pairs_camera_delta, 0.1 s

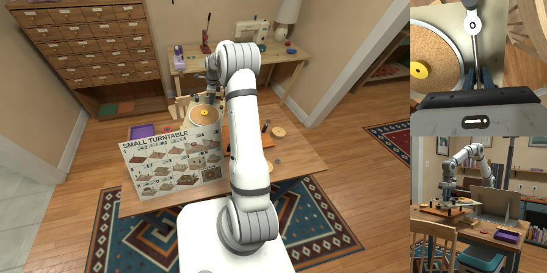R 39 -212 900, 0 61 80, 16 -79 60, 18. Base. Head -11 51. Camera 1546, 0 -62 -78

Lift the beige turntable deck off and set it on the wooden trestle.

position x=-43 y=+0 z=-1 rotation rx=-0.8 ry=-5.4 rz=-6.0 grip=-9 | base forward=+0 left=+0 turn_left=+0.0
